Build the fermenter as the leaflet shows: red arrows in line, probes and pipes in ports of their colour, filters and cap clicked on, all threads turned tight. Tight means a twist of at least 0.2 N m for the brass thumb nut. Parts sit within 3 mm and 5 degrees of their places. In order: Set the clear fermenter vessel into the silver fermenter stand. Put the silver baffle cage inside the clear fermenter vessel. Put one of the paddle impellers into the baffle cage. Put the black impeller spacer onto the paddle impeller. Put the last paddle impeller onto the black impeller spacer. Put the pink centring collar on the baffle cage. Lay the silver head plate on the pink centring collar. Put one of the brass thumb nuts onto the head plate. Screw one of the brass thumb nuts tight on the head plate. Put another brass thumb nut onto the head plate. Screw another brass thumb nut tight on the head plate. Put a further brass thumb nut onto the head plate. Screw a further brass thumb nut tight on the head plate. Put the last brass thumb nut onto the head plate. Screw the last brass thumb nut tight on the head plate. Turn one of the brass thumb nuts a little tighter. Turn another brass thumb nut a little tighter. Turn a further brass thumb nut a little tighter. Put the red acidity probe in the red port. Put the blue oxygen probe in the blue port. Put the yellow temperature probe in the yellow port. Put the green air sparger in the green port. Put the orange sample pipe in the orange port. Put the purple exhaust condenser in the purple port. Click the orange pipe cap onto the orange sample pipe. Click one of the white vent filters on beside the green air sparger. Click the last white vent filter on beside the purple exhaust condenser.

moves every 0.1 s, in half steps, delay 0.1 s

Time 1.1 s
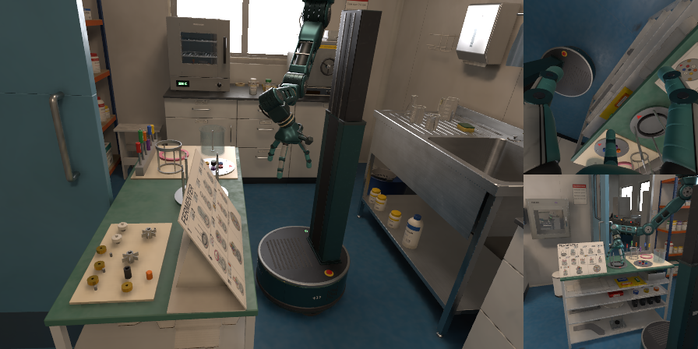C525 R528615521500600500402500481148t500416653i573542653m427542653e536555579

hold
R488504502500496500500
R470512505499490502500
R448524511498482504500
R429532521498472504500
R423534529501464503500
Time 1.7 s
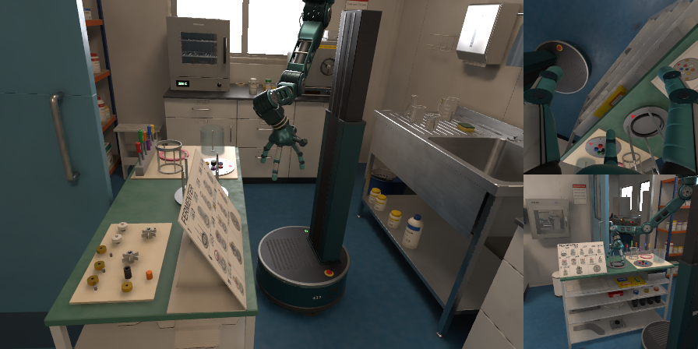C525 R519620523498600499405498469148t500416653i573542653m427542653e531552577

R425528534499462502500
R432520535498460504500
R438514535498460504500
R443510533498460504500
R447510534499462502500
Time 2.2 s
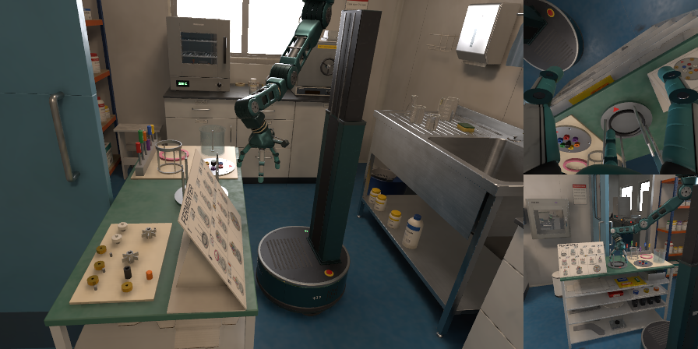C525 R502625531497600497421496438148t500416653i573542653m427542653e522547576

R447506534499462502500
R449504535499460502500
R449502535501460503500
R452500537502462501500
R450498538502462501500
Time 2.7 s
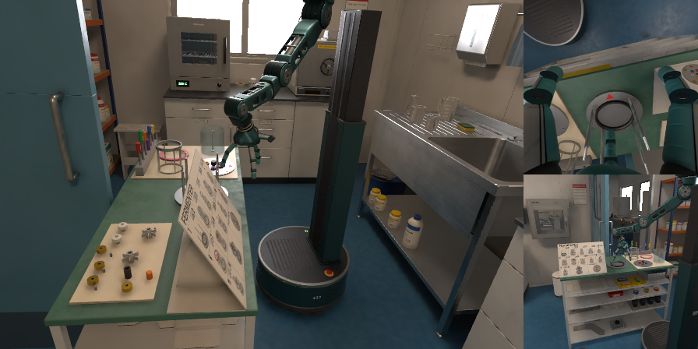C525 R488626540497600496447495415148t500416653i573542653m427542653e517545578

R451496540502460501500
R449494544504460502500
R448492548504462500500
R445490555504462500500
R442486563504462500500
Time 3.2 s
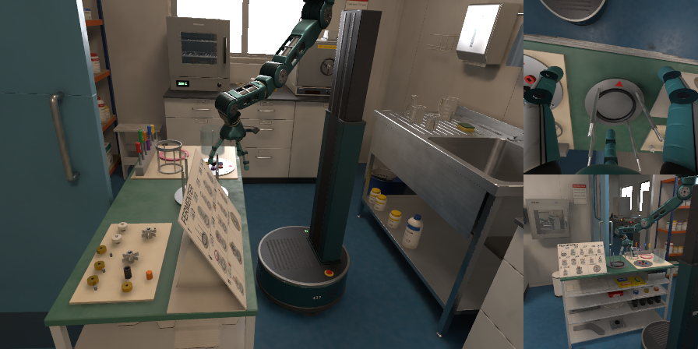C525 R475624552499600498479497402148t500416653i573542653m427542653e514548584

R441482575505462498500
R442476584505464498500
R445470592503466499500
R450466594503470499500
R456462597502474501500
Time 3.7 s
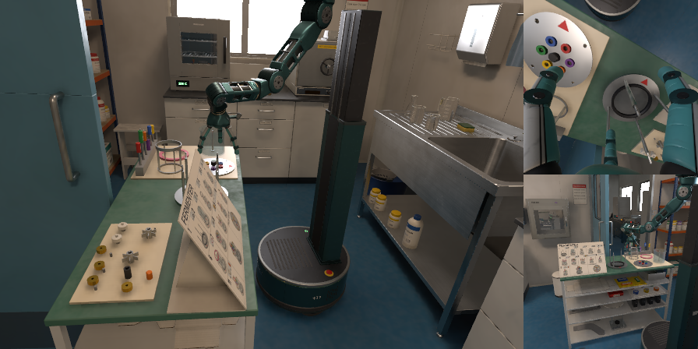C525 R461618571501600500507500400148t500416653i573542653m427542653e513555594

R460460598500476500500
R466458598500478500500
R470456600500478500500
R474454600500480500500
R476452600498480499500
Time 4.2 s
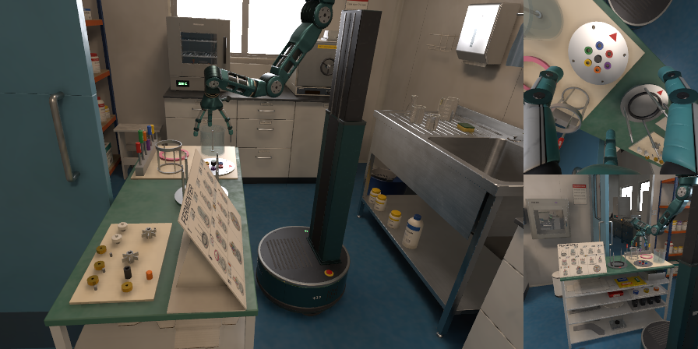C525 R452608596501600500527499404148t500416653i573542653m427542653e514562608

R480450600498478499500
R482450601498478499500
R487450601498476499500
R489450601498476499500
R491448600499474502500
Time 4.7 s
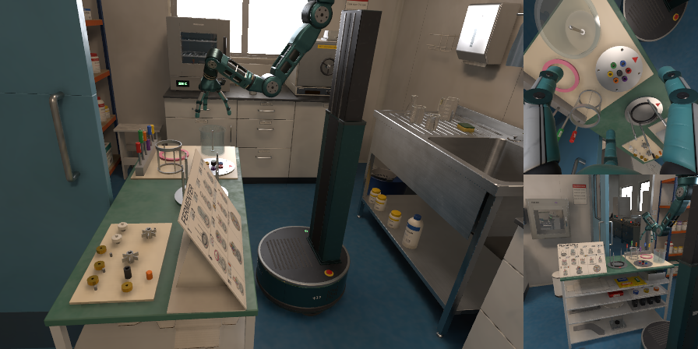C525 R447595622502600498546497411148t500416653i573542653m427542653e513564620

R491448600499474502500
R494448599501472503500
R495450595504472502500
R499458582505474504500
R498470562503480503500
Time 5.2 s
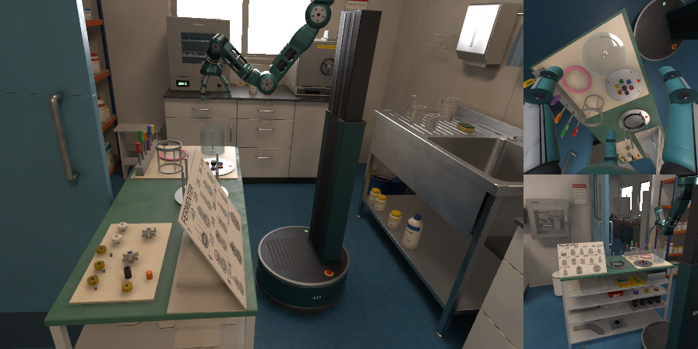C525 R446582647501600499565498424148t500416653i573542653m427542653e510564632

R500482537504488502500
R500492515502496501500
hold
hold
hold
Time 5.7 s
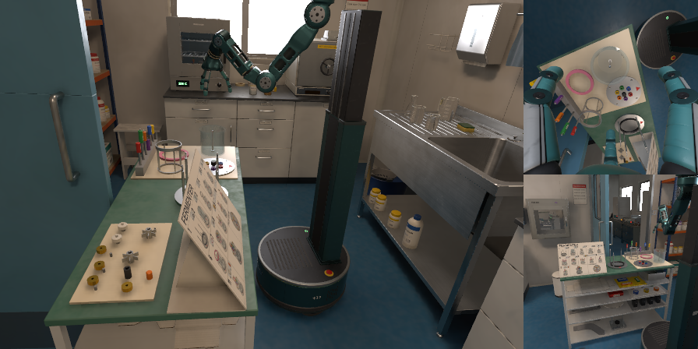C525 R446579654500600500571500429148t500416653i573542653m427542653e509563637

hold
R500504500
R500514500e500512500
R500526500e500528500
R500538500e498540499
R498548499e503546499
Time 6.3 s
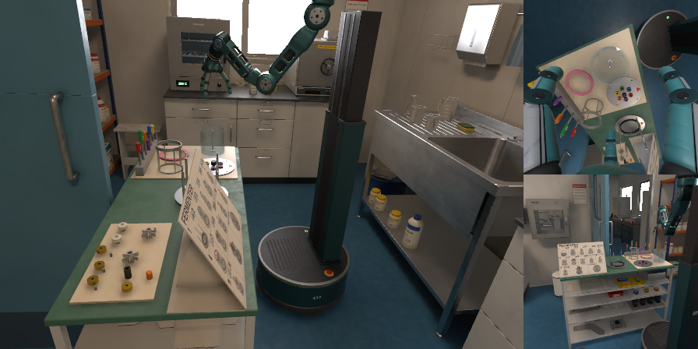C525 R446583654500600500571500429148t500416653i573542653m427542653e509568637

R500556500e507548499
R500550500e504546500
R500544500e500544500
R500544500e500544500
R500542500e500544500
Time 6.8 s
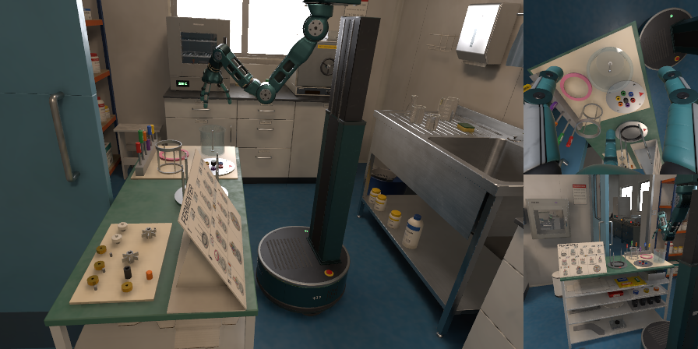C525 R445595654500600500571500429148t500416653i573542653m427542653e510579637

R500542500e500544500
R500542500e498544499
R500546500e500546500
R500546500e500546500
R500544500e500544500
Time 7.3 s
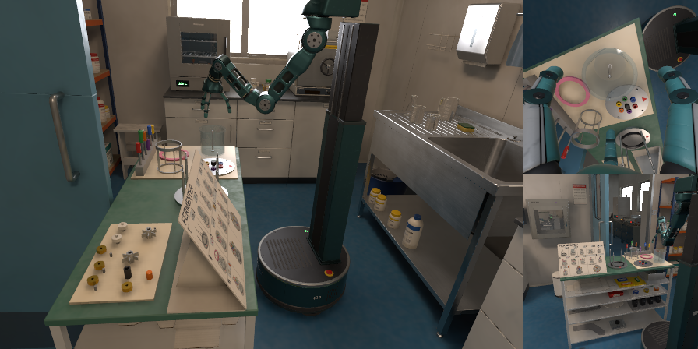C525 R445607654500600500571500429148t500416653i573542653m427542653e510591636

R500542500e500544500
R500542500e500544500
R500538500e497542501
R500526500e494536500
R500512500e494520500
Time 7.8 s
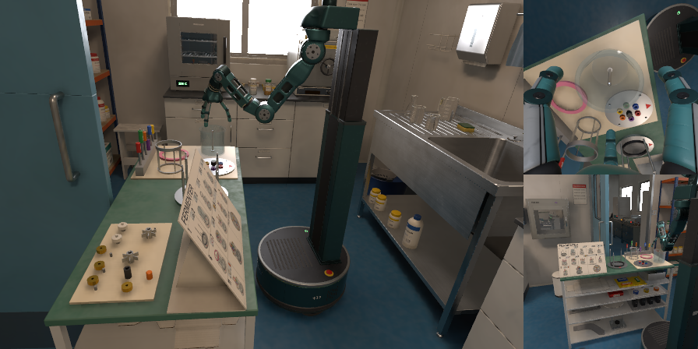C525 R445617654500600500571500429148t500416653i573542653m427542653e510600637

hold
hold
hold
hold
R497516501
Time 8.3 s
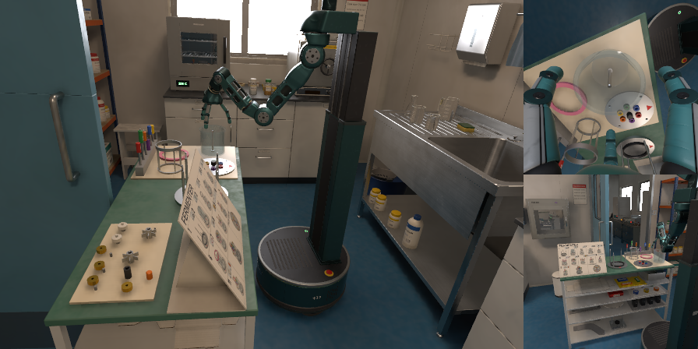C525 R445618654500600500571500429148t500416653i573542653m427542653e509602637

R497532503
R499538502
R499534502
R500534500
R500534500
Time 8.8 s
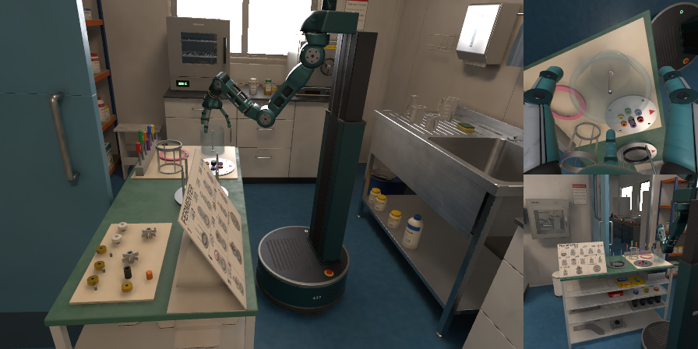C525 R445624654500600500571500429148t500416653i573542653m427542653e512604636

R500524500
hold
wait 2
Rt500505500i496498500m504498500
hold
Ri496498500m504498500
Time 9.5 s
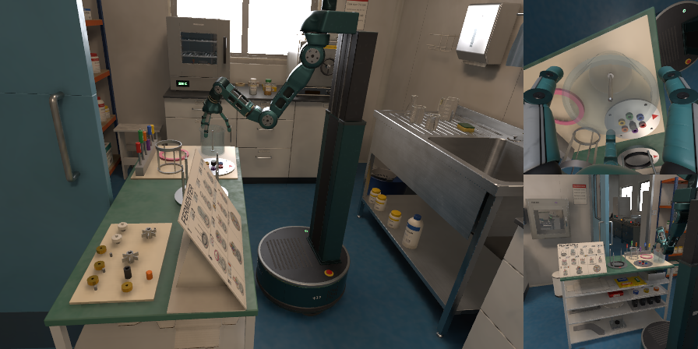C525 R445629654500600500571500429142t500421653i569540653m431540653e514605636

Rt500503500i496498500m504498500
Rt500503500i496498500m504498500
Rt500503500i497498500m503498500
Rt500503500i497498500m503498500
Rt500503500i497498500m503498500
Rt500503500i497498500m500500499
Rt500502501i496498501m504498501
Rt500512502i484491502m517490502
Rt500521502i472484501m530483501
R501488498t500525501i468482500m533481500
R499468497
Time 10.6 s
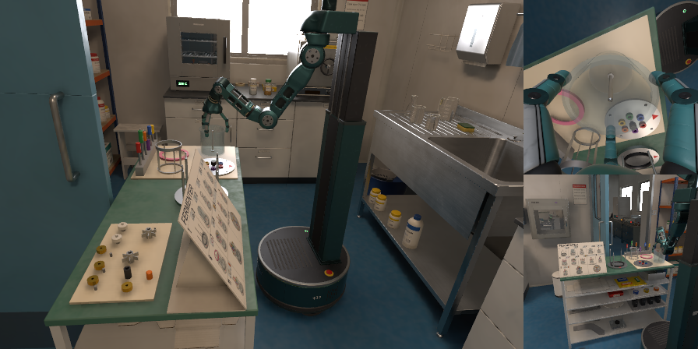C525 R445629654500600500571500429126t500428653i561535653m438536653e514605636

R495446481500494500500
R489430454500488500500
R484428429500482500500t500523502
R482436413500478500500
R485444405500476500500
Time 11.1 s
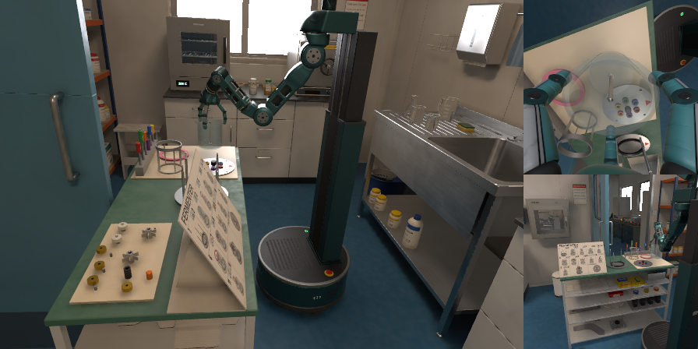C525 R442614641500600500578500438126t500428653i561535653m438536653e506600631

R486442403500476500500
R489440405498476504500
R492440404498476510500
R496442403498478516500
R499444402498478516500
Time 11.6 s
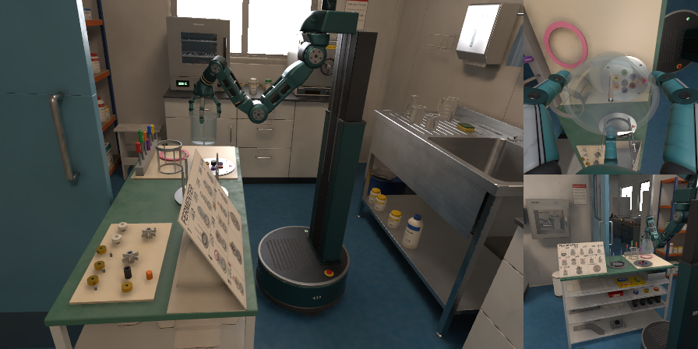C525 R439600617494600500589506455126t500428653i561535653m438536653e500594619

R500450400497478514500
R501458397496476509500
R502462395498476504500
R505466394501476498500
R507466395500476496500
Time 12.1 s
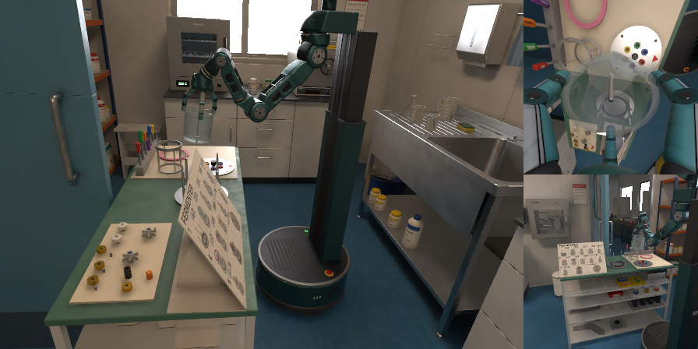C525 R440589590488599497596511475126t500428653i561535653m438536653e499587604

R509466393500476496500
R512468392502476494500
R516472392506478490500
R518478393508478486500
R521482392505478489500
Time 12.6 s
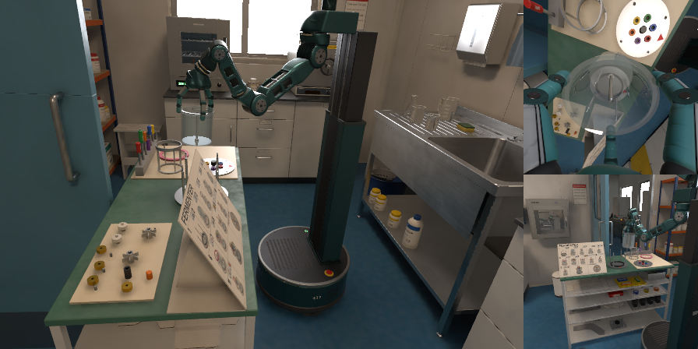C525 R443583565495600499600504493126t500428653i561535653m438536653e498578592

R523492393502478494500
R527502397501480498500
R525510413498484499500
R519518439497488501500
R509516467
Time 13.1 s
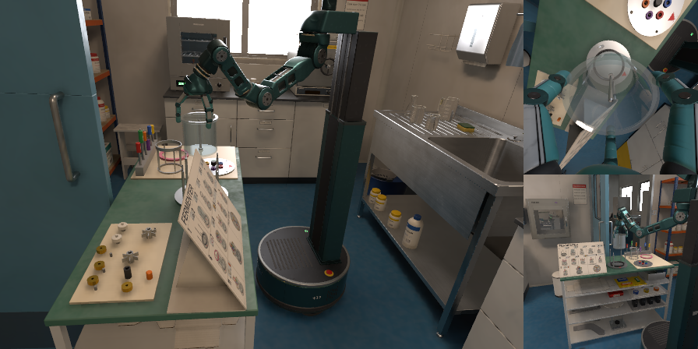C525 R449584540500600501599500510126t500428653i561535653m438536653e502568578

R505510489500496500500
hold
R499496502
Rm532480501
Rm532480501
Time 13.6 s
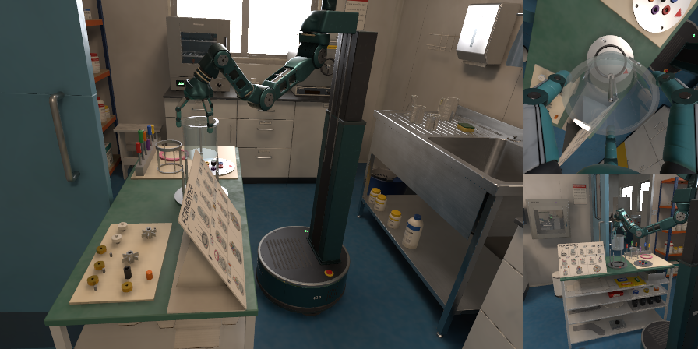C525 R449586537500600501599500513126t500428653i561535653m438536653e503569577

Rm532480500
R502500501m531480500
R501518503m531480500
R501538503m531480500
R499554502497500501500m531480500
R499560502m531480500
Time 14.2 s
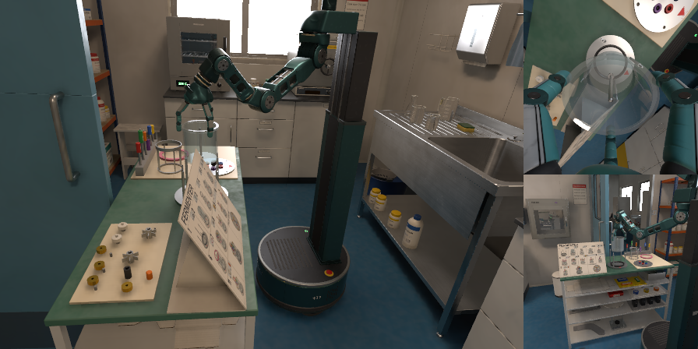C525 R449593537500600500599500513126t500428653i561535653m438536653e505573578

R499562502m531480500
R501562503m531480500
R501562503m531480500
R501564503m531480500
R502564501m531480500
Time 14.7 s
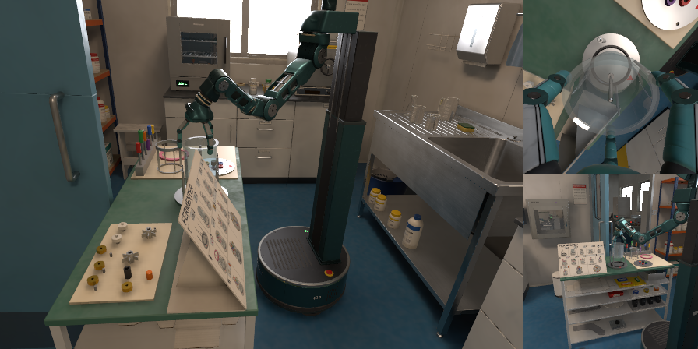C525 R449608538500600500599500513126t500428653i561535653m438536653e508580582

R502562501499500502500m531480500
R500556500m531480500
R501550503m531480500
R499536502m531480500
R501526503m531480500
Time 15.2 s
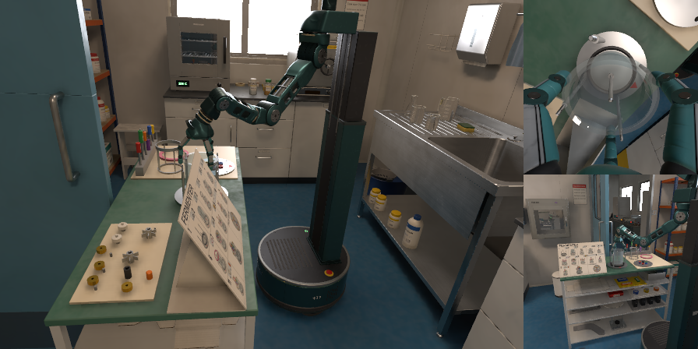C525 R449624538499600499599501513126t500428653i561535653m438536653e511587585

R500518500m531480500
R502518501m531480500
R502512501m531480500
Rm531480500
R500498500m531480500
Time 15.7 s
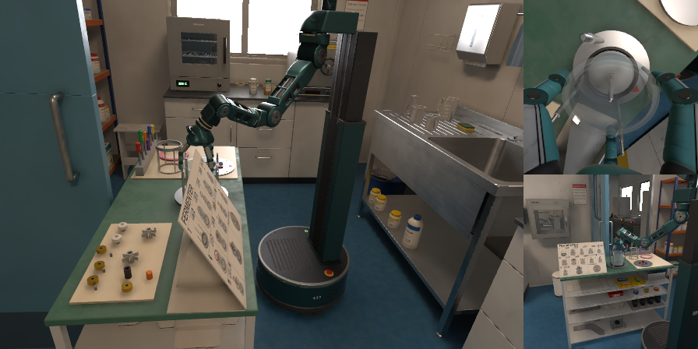C525 R449628538499600499599501513126t500428653i561535653m438536653e512588586

R500498500m531479500
R500500500t500517502i477487502m524484502
Rt500506501i492496502m508495502
Rt500499500i501500500m499500500
Rt500499500
Rt500499500i501501500m499501500
Rt500498500i501501500m499501500
Rt500495500i504503500m496502500
Rt500490499i509505500m492505500
Rt500492500
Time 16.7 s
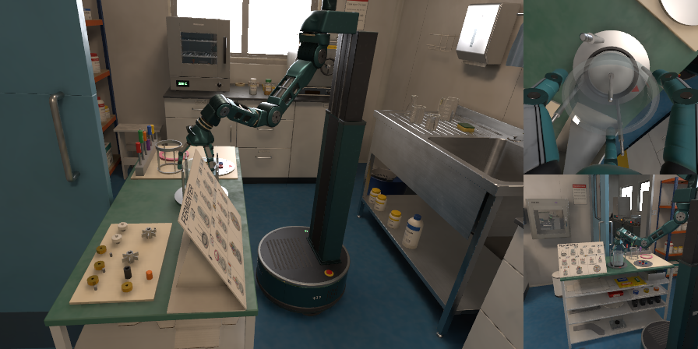C525 R449628538499600499599501513142t500419653i568539653m431540652e512588586

Rt500496500
hold
hold
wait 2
R500478500
R499452502
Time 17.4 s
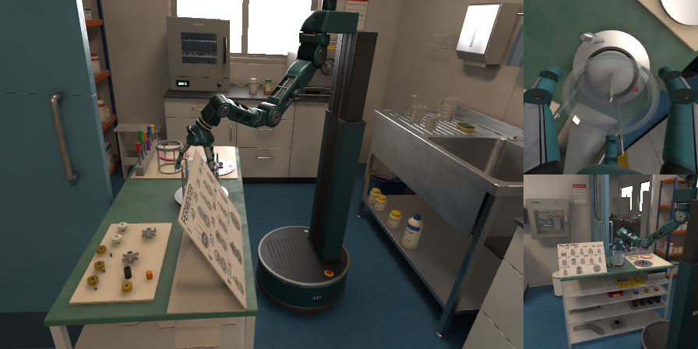C525 R449628538499600499599501513148t500415652i573542652m427542652e512588586

R496420505500502500500
R488410513
R463432537500506500500
R439468564501508498500
R425492584501510498500
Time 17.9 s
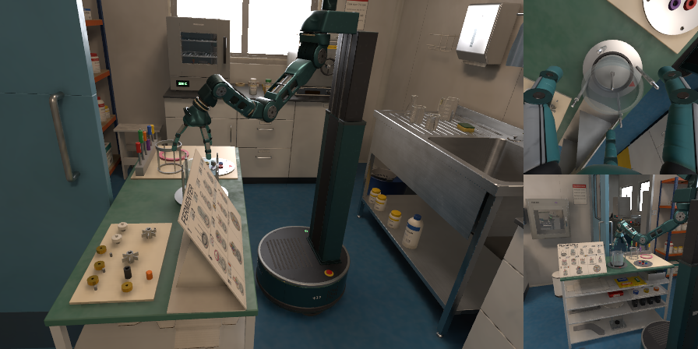C525 R443610545499600499600501509148t500415652i573542653m427542652e505582586

R421494587500512500500
R425498588500512500500
R427496589502510501500
R430500590502510501500
R432504593500510500500
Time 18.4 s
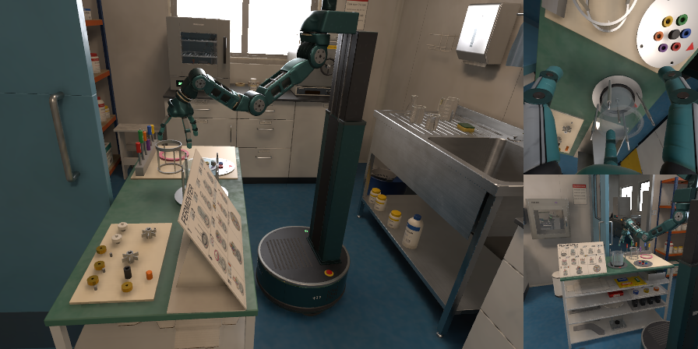C525 R425609565499600500600501501148t500415652i573542653m427542652e496579595

R433508596500510500500
R435512594500510500500
R440520592500510500500
R448526585500510500500
R463532563502508501500
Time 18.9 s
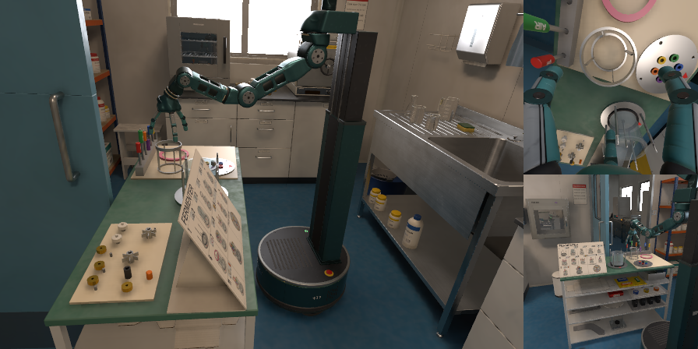C525 R408614591501600500600499491148t500415652i573542653m427542652e486573609

R478534538
R491524516
R498510504
hold
R500500500
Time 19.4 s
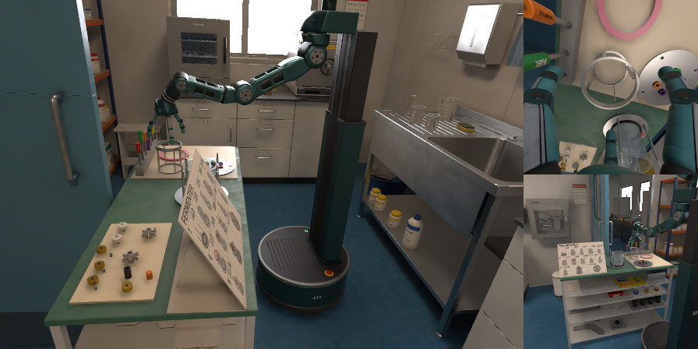C525 R405618596500600501599500489148t500415652i573542653m427542652e485572611

R500502500t500503500i498499500m503498500
R497512501t500506500i496498500m505497500
R497522501i496498500
R499528502t500504500i496498500m504498500
R499528502t500503500i496498500m504498500
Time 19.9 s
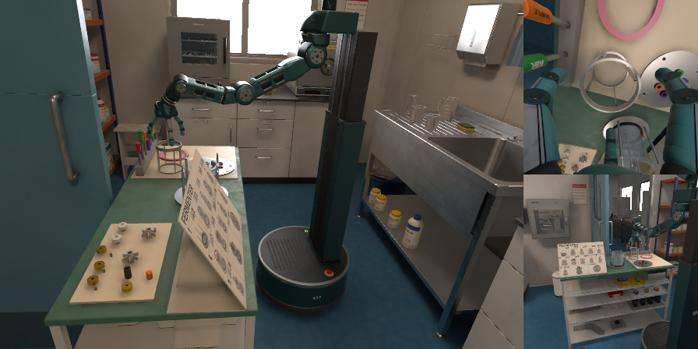C525 R404622596500600501599500489140t500422653i568539653m432539653e485573612

R499528502t500503500i496498500
R500524500
R500522500t500501501i497498501m503498501
R500520500t500508502i488493502m513493502
R500512500t500499500i499500500m501499500
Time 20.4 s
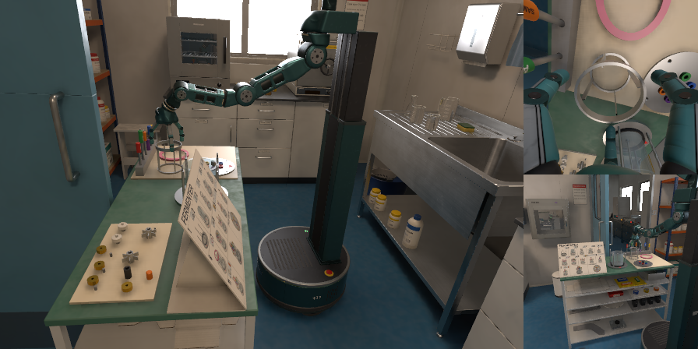C525 R404628596500600501599500489127t500426654i561535654m439535654e485573612

Rt500506501i492495501m508495501
Rt500497498i506504498m493504498
hold
Rt500500499i502501499m499501499
Rt500507500i497499500
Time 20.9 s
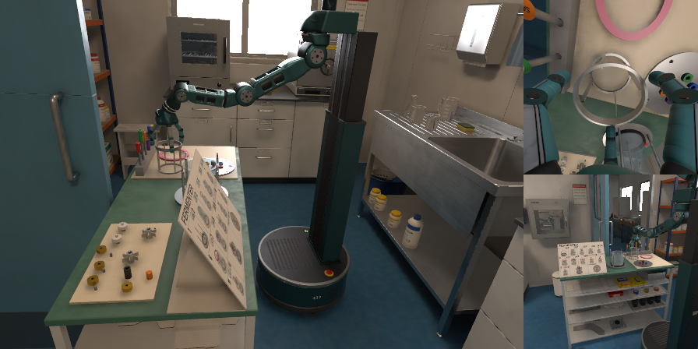C525 R404629596500600501599500489128t500426652i562536653m438536653e485574612

Rt500508500i496498500m504498500
Rt500506500i497498500m504498500
Rt500502500i497498500m504498500
Ri497498500m504498500
Rt500501500i497498500m504498500
Rt500502500i497498500m504498500
Rt500503500i496498500m504498500
Rt500504500m499500500
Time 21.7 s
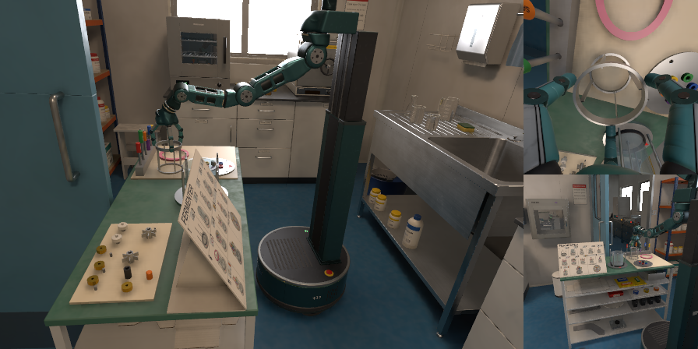C525 R404629596500600501599500489110t500436652i554531653m445532652e485574612

Rt500502500i497498500m504498500
Rt500509500i488493500m513492500
Rt500516500i479488499m523487499
Rt500518500i477487498m524486498
R500496500
R501478498
R502456494
R511432479
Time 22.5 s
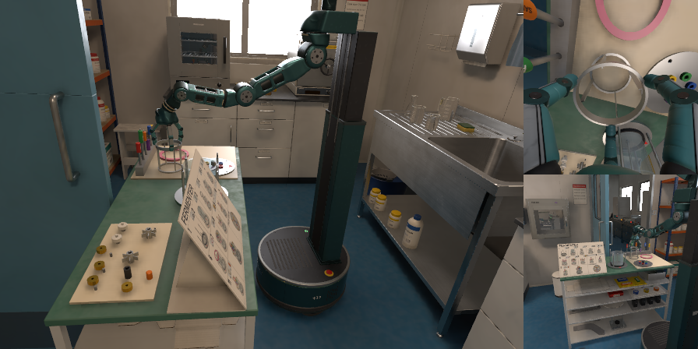C525 R404625596500600501599500489106t500438653i553531653m447530653e485574612

R525418460500498500500
R534414443500494500500
R539416436500494500500
R543418433500494500500
R544416436500494500500
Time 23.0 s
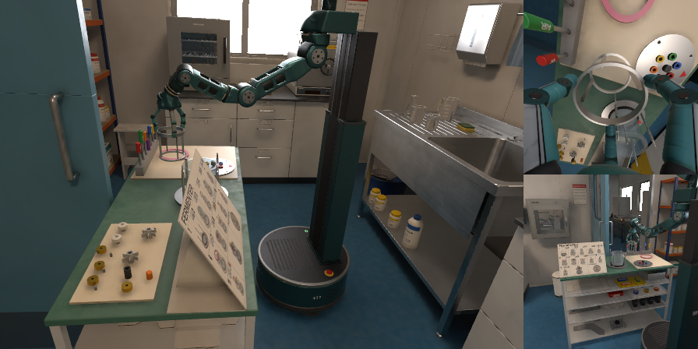C525 R413605582499600500600501493106t500438653i553531653m447530653e487572604

R543416438501494498500
R542414439499494497500
R545416438499494497500
R548424435500492500500
R556450426500492500500
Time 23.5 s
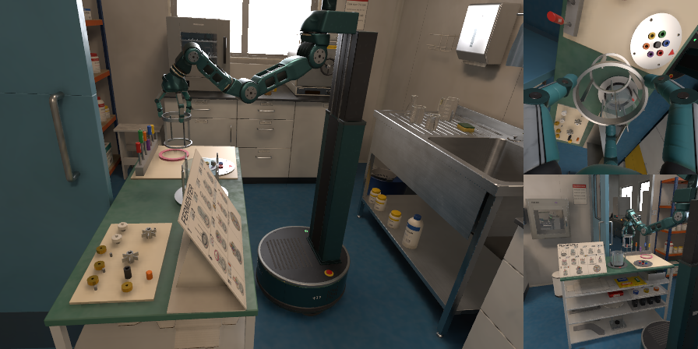C525 R423586568500600500600500497106t500438653i553531653m447530653e488566595

R566476419501492498500
R572492415501490498500
R572496415500490500500
R572502419500490500500
R568510429500492500500
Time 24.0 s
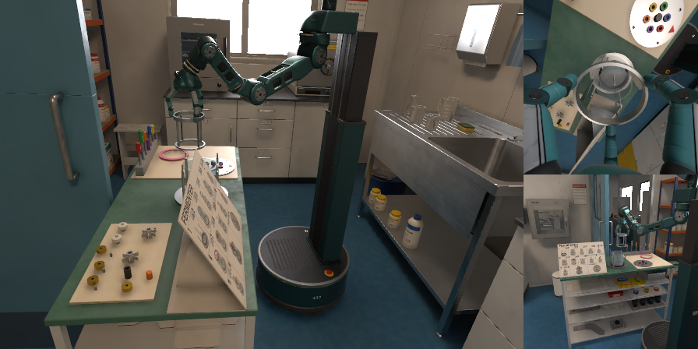C525 R441581545499600500600501506106t500438653i553531653m448530653e498566580

R552520448500494500500
R533526468
R514518486499498497500
R505506498
R499498502
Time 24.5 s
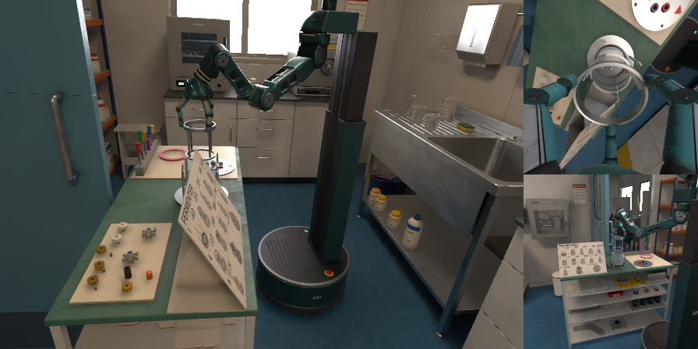C525 R449586537500600500600500510106t500438653i553531653m448530653e504569577

hold
R500502500
R500518500501498503500
R501538503
R501542503
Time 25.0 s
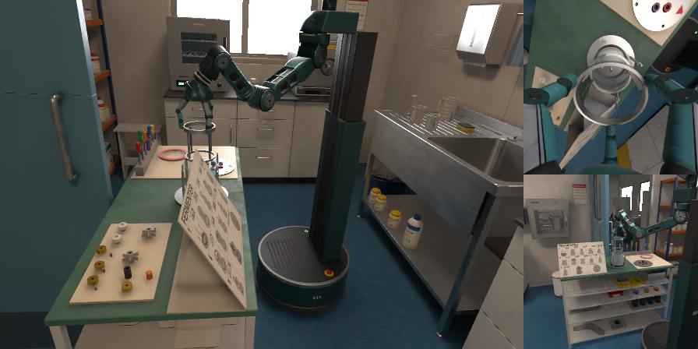C525 R449590538499600501599501511106t500438653i553531653m448530653e504571578

R501532503
R500524500
R500518500
R502510501
hold
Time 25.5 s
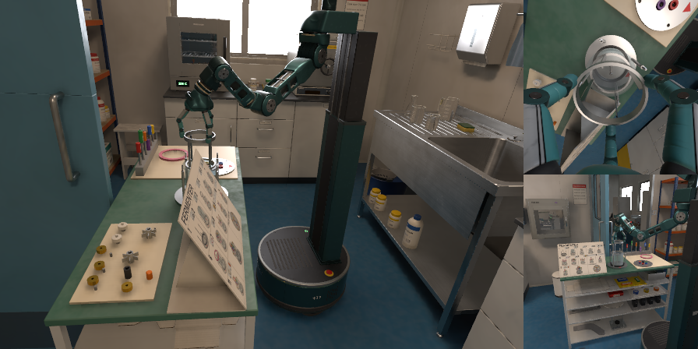C525 R449596538499600501599501511106t500438653i553531653m448530653e506575579

hold
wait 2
R500520500
R500542500
R502564501
R500570500
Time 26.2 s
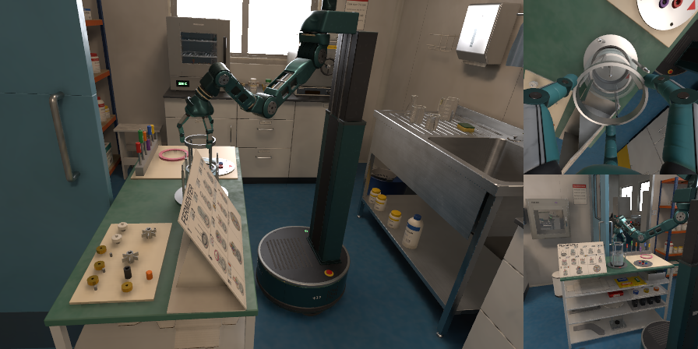C525 R449604538499600501599501511106t500438653i553531653m448530653e507579581

R500574500
R500572500499500502500
R501560503
R502546501
R500524500
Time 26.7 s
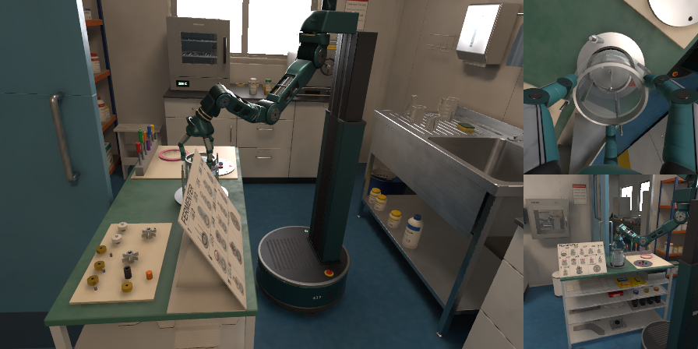C525 R449621538499600501599501511106t500438653i553531653m448530653e511585584

hold
Ri476487498
hold
Rt500513500i482490500m518491500
Rt500504500i494497500m506497500
Rt500499500i501500500m499500500
R500502500t500499500i501501500m499501500
Rt500498500i501501500m498501500
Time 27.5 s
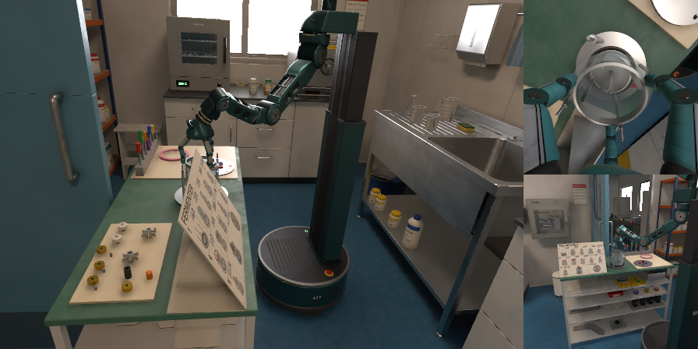C525 R449622538499600500599501511110t500436653i555532652m446531652e511586584

Rt500498500i501501500m498501500
Rt500495500i504503500m494503500
Rt500492500i507504500m489506500
Rm488507500
Rm495503500
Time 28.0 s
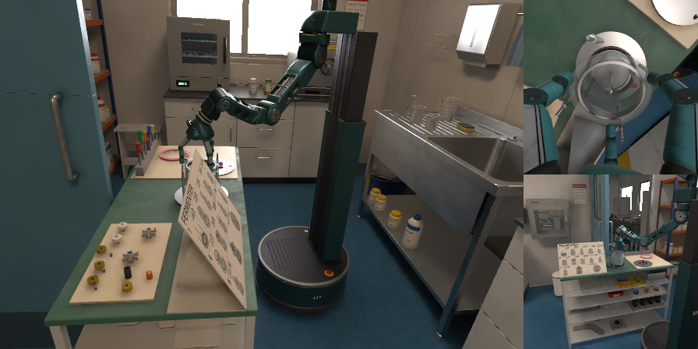C525 R449622538499600500599501511124t500429653i560535653m439535653e511586584

Rt500499500
Rm502499500
R500496500
R500480500
R500466500
R500470500
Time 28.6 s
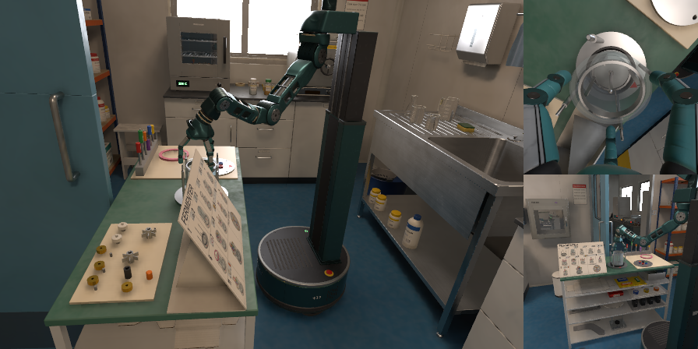C525 R449621538499600500599501511128t500427653i562536653m437536653e511585584

hold
hold
hold
R501478498t500503500i498499500m502499500
R509456495500498500500t500508500i493496500m507496500
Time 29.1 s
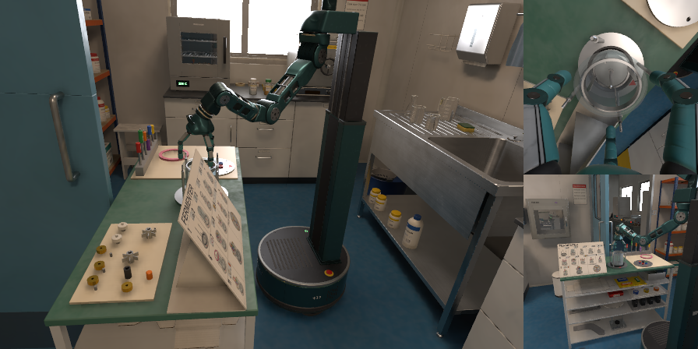C525 R449617538499600500599501511128t500427653i562536653m437536653e510584583

R535444478500492500500t500511500i490494500m510494500
R564452459500486500500t500510500i490494500m510494500
R585464446500484500500i490494500m510494500
R593480443501482498500t500504500i490494500m510494500
R599486443501480498500t500504500i490494500m510494500
